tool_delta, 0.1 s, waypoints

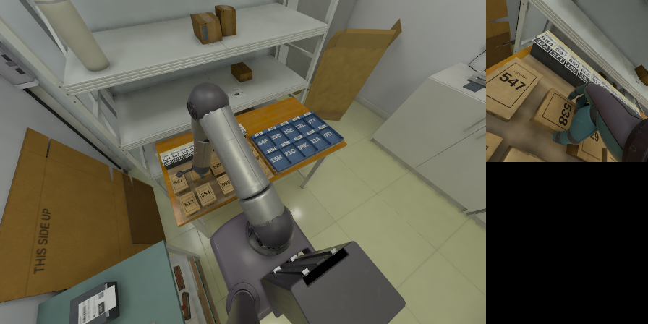R -244 794 469, 0 100 0, -47 0 89, 49, tips 15 2 124, 15 89 125, 6 43 69, -10 40 62, -21 39 55. Base. Camera 1619, 0 83 56, 100 0 0

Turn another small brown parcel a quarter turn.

R505500460500500494486t500518500i501482500m500500497r500500498l501500500 B500500500
